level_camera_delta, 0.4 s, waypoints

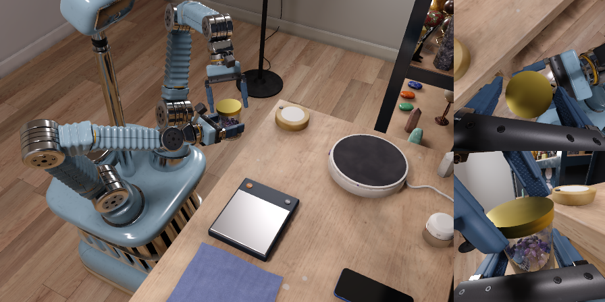R 21 882 1015, 80 19 57, 59 -10 -80, 70. L 10 817 1013, 15 86 -49, -99 10 -12, 88. Camera 1743, 0 70 71, 100 -1 0

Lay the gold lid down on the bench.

R498499505509500504491 L499496501448502502500
